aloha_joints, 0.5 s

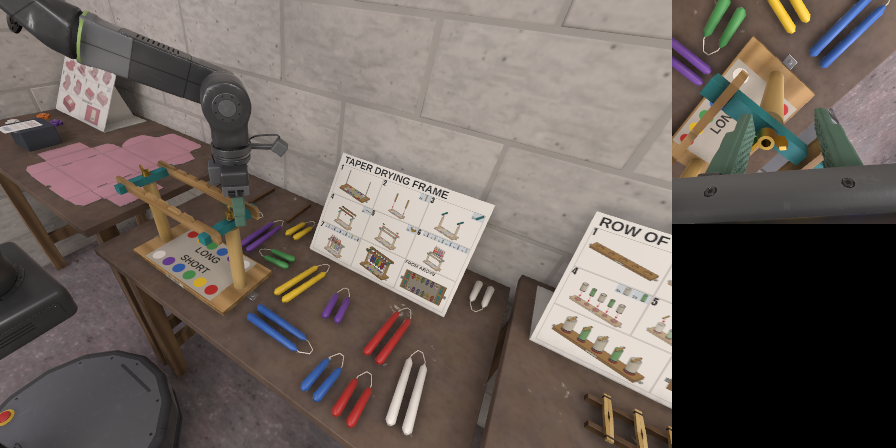R joints 38 36 76 0 68 4, 439 -375 257, 0 0 -100, -67 -74 0, 52. Torso joints 448. Base. Camera 82 -803 649, 69 39 -61, 54 -84 8
[0.658, 0.633, 1.328, 0.003, 1.182, 0.077, 0.47, 0.448, 0.000, 0.000, 0.000]

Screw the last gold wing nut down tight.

[0.716, 0.579, 1.416, 0.002, 1.144, 0.020, 0.47, 0.448, 0.000, 0.000, 0.000]
